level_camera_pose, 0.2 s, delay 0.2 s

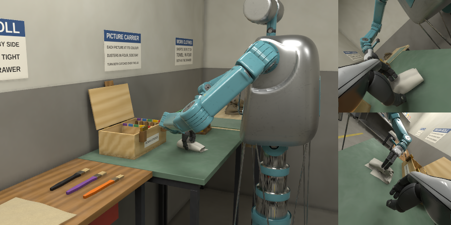R 135 388 1690, -4 100 -4, -66 -5 -75, 14, tips 15 33 125, 21 62 125, 4 62 126. L 101 430 1513, 21 91 35, -47 41 -78, 50, tips 15 -14 125, 21 -79 126, 4 -80 125. Base. Camera 465, 0 18 98, 100 -1 0
R534597673496600496434495425014t500500500i500500500m500500500 L525608628521591535453541422050t500500500i500500500m500500500 B500500500

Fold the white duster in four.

L525606628520592533452538421050t500501500
